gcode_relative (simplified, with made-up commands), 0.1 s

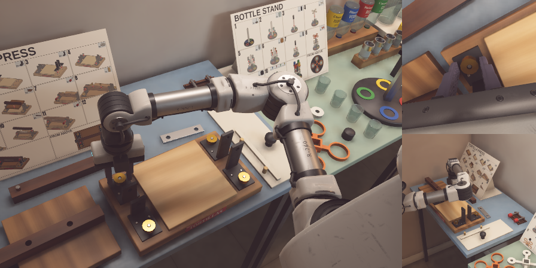R 681 205 862, 0 1 -100, -19 -98 0, 36. Base. Camera 145 398 1666, 53 -41 -74, -50 -86 12

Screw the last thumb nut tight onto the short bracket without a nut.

G91 G1 X0.0 Y0.0 Z0.0 A-0.1 B-0.2 C11.9 S36.0
